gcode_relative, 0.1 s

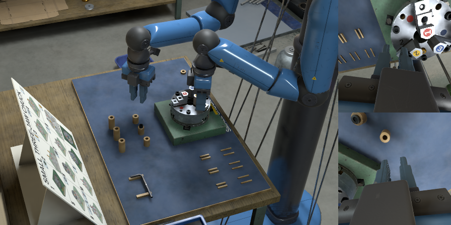R 451 -114 84, 0 0 -100, 71 -71 0, 22. L 303 38 139, -1 0 -100, -43 -90 0, 20. Base. Camera 891 1210 1250, -29 -69 -66, -93 35 4

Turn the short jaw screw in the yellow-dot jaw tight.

T2 G91 G1 X-3.4 Y-3.0 Z0.3
M100 (base) -0.5 0.3 0.0
